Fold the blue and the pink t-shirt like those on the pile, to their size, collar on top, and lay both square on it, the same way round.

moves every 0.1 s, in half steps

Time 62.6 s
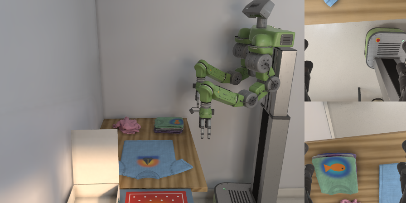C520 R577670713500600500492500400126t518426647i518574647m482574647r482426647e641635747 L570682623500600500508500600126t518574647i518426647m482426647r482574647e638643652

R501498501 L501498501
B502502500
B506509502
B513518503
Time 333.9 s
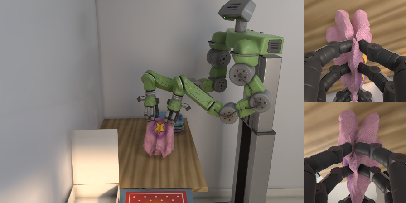C520 R495671641505599489542508590001t518490644i518507643m482509643r482492643e560630675 L521670629476597502458491409002t519509644i518491644m482490644r482509644e598644598

R486486523493518504500 L476484507493518504500
R485484521493518504500 L476486507492520503500
R483484523493520504500 L473484507492520503500
R482484524493522504500 L472482506492520503500
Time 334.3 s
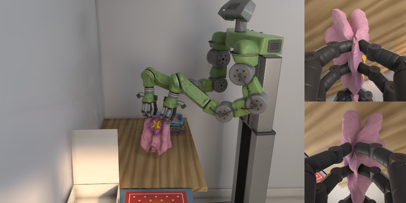C520 R491668646500599483554514583001t518490644i518506643m482509643r482492643e560632678 L515668631475597500446486417002t519509644i518491644m482490644r482509644e593643601

R481484526494522506500 L469482506492522503500
R481482526493522507500 L468484508490522504500
R481480529493524507500 L465482510490522507500
R479482530493524507500 L463480512492522509500
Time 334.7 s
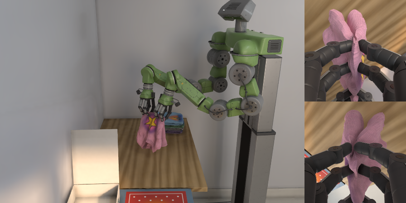C520 R486664651492597479566521572000t518490644i518506643m482509643r482492643e560633681 L507664632472596497434479428002t520509644i518491644m482490644r482509644e586642604

R478480529494524509500 L461480512492524509500
R478480529493524510500 L459480513493524507500
R476480530493524510500 L458480515490524507500
R474482530493524510500 L456480516490524507500
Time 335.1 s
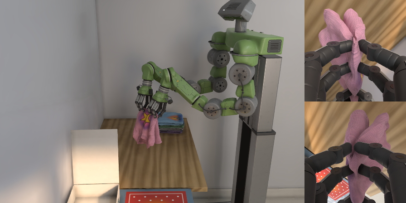C520 R480660658482596476575529559000t518490644i518506643m482509643r482491644e559636684 L498660635467594497424471441002t520509644i518491644m482490644r482509644e579641608

R474480530494524509500 L456480516492524509500
R475480529494524509500 L455480515492522509500
R476482527494524509500 L455480515493522510500
R478482526496522510500 L458482515494522509500
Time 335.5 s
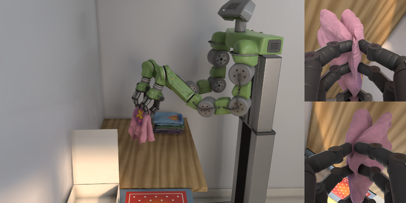C520 R474657664472593476582536544000t518490644i518506643m482509643r482491644e558637686 L487657639461592497418464456002t520509644i518491644m482490644r482509644e572640611

R479482524496522510500 L459482516494522509500
R478482523497520511500 L461482515496520510500
R478484523499520510500 L461484515496520510500
R479484522499520510500 L461484515496518510500
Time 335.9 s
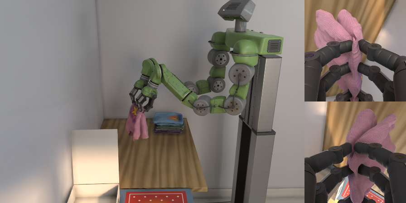C520 R469653669463590480585542531000t518490644i518506643m482509643r482491644e557639687 L478654642456590500415458469002t520509644i518491644m482490644r482509644e566638614

R480486520497518509500 L463484515496518510500
R479486519497518509500 L465486513497516509500
R482486519499518507500 L466488515497516509500
R485486516499516507500 L468488513497516509500
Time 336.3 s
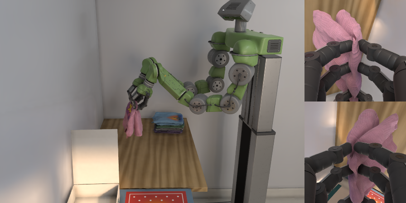C520 R464651673456588483586547520000t518490643i518506643m482509643r482491644e556639688 L470651646451587503414453480002t520509644i518491644m482490644r482509644e561637615

R486488514499514507500 L472488512496514507500
R486490512499514507500 L473488510497512506500
R486490512499512507500 L475490512499512507500
R487490510499510507500 L479492510499512507500
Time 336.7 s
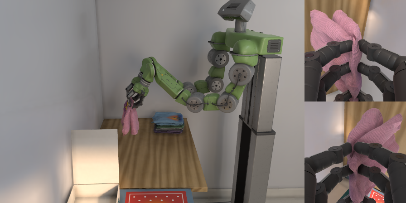C520 R460649676450586487585551511000t518490643i518506643m482509643r482491644e555640689 L464649648448585506415449489002t520509644i518491644m482490644r482509644e557635617

R490492510500510506500 L482492507497510506500
R493492507499508504500 L485492504499508504500
R497494503500506503500 L492494503
hold
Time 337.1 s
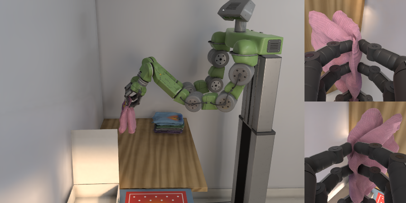C520 R458648678447584489584553507000t518490643i518506643m482509643r482491644e554640689 L461648650447584508415447493002t520509644i518491644m482490644r482509644e555634617

R504498499500500500500
hold
hold
hold
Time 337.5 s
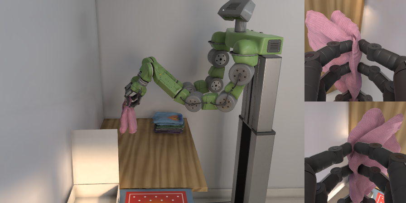C520 R459648678448584489584553507000t518490643i518506643m482509643r482491644e554640689 L461648650446584508416447493002t520509644i518491644m482490644r482509644e555634617

hold
hold
R503498497 L504498496
hold
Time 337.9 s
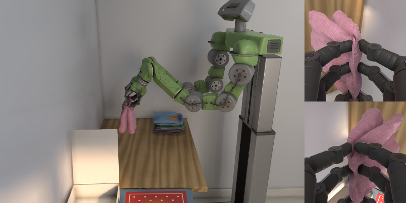C520 R459648678448584489584553507000t518490643i518506643m482509643r482491644e554640689 L461648649447584508416447493002t520509644i518491644m482490644r482509644e555634617

hold
hold
hold
hold
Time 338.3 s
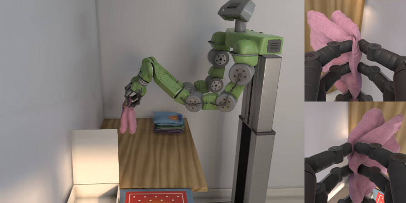C520 R459648678448584489584553507000t518490643i518506643m482509643r482491644e554640689 L461648649447584508416447493002t520509644i518491644m482490644r482509644e555634617

B499497499
B494490497
B487479493
L506496508497502500500 B480468489
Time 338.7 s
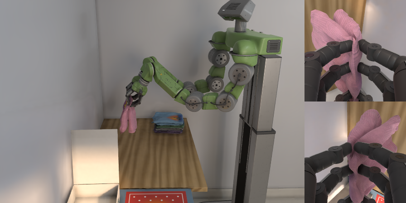C520 R461648683448585490585553506000t518490643i518506643m482509643r482491644e557640693 L463649655447584509415447494002t520509644i518491644m482490644r482509644e557634622

B475458485
B470450483
L506498508 B467445481
Rt501520490 B465443480
